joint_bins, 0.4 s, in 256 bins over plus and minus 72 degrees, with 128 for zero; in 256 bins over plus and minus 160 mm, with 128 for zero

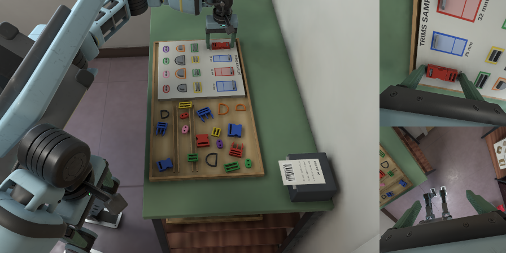R joints 161 39 -83 106 -52 110 -105, 396 -173 311, 0 0 -100, 0 -100 0, 110. L joints 133 81 -98 73 -89 91 -79, 466 643 38, 0 0 -100, -95 -32 0, 83. Torso joints 295. Base. Camera 641 -338 907, -17 55 -82, 96 27 -2

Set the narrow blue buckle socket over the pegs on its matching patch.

128 128 128 128 128 128 128 255 130 128 130 129 127 131 128 192 128 128 128 128
